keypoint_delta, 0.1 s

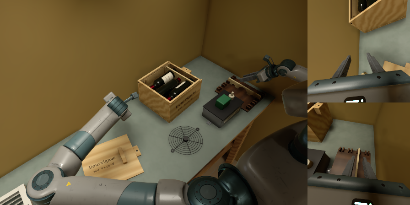R 524 893 1014, -47 71 52, 75 0 67, 32. L -187 805 730, -14 71 69, 65 59 -48, 63. Base. Camera 989, -1 73 68, 100 2 0

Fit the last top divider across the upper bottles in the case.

R495527506 L500500500 B500500500
